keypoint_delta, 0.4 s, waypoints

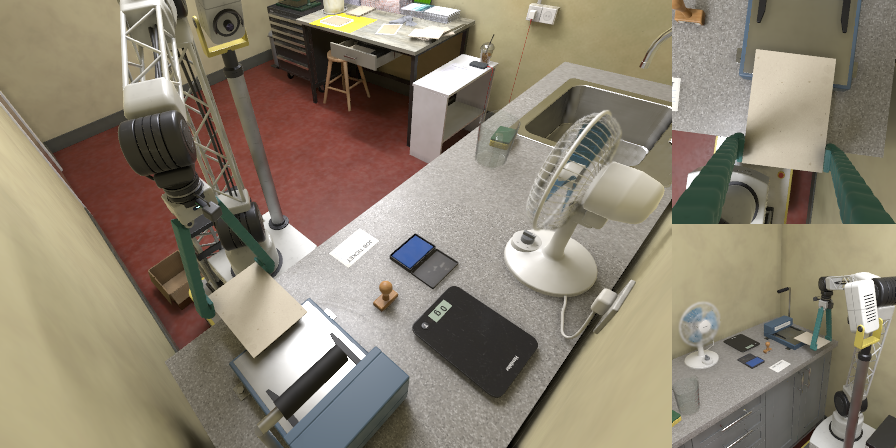R -308 711 504, 1 100 1, -73 2 -69, 147. Camera 781, -7 72 70, 100 9 0

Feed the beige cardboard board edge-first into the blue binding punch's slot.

R507505492493503493499498500
